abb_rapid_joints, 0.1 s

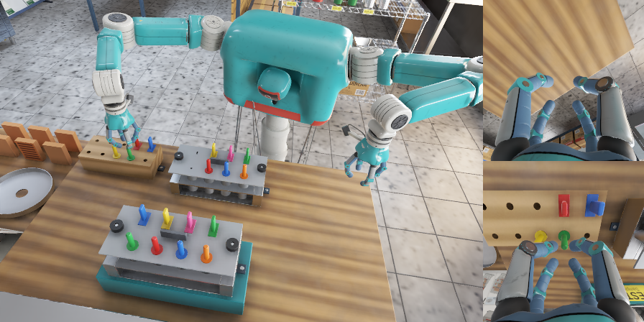R joints 76 74 -72 94 96 -85 -21, 490 -375 140, 0 0 -100, 54 84 0, 27, tips 0 -20 123, 21 0 123, 0 20 123, -20 0 123. L joints 95 89 -88 125 -76 80 -108, 369 339 183, 0 0 -100, -95 -33 0, 43, tips 0 28 123, 28 0 123, 0 -28 123, -29 0 123. Torso joints 414. Camera 1059 209 810, -67 -23 -70, -36 93 5
T_ROB_R: MoveAbsJ [76.3,73.5,-71.9,93.7,95.9,-85.3,-21.4], vmax, fine, tool0;
T_ROB_R: g_MoveTo 27.0;
T_ROB_R: Set_thumb [0.0,-20.1,122.7];
T_ROB_R: Set_index [20.7,0.0,122.9];
T_ROB_R: Set_middle [0.0,20.3,123.0];
T_ROB_R: Set_ring [-20.4,0.0,123.5];
T_ROB_L: MoveAbsJ [94.5,89.4,-87.9,124.9,-76.4,79.6,-108.3], vmax, fine, tool0;
T_ROB_L: g_MoveTo 43.2;
T_ROB_L: Set_thumb [0.0,28.2,122.8];
T_ROB_L: Set_index [28.2,0.0,122.8];
T_ROB_L: Set_middle [0.0,-28.5,122.9];
T_ROB_L: Set_ring [-29.0,0.0,122.9];
Set_torso [413.7];

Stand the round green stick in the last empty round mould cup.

T_ROB_R: MoveAbsJ [76.1,73.3,-72.0,93.7,95.7,-85.1,-21.1], vmax, fine, tool0;
T_ROB_R: g_MoveTo 27.3;
T_ROB_R: Set_thumb [0.0,-19.3,122.7];
T_ROB_R: Set_index [20.8,0.0,122.9];
T_ROB_R: Set_middle [0.0,19.9,123.2];
T_ROB_R: Set_ring [-20.3,0.0,123.5];
T_ROB_L: g_MoveTo 43.5;
T_ROB_L: Set_thumb [0.0,28.3,122.9];
T_ROB_L: Set_index [28.3,0.0,122.8];
T_ROB_L: Set_middle [0.0,-28.7,122.9];
T_ROB_L: Set_ring [-29.1,0.0,122.8];
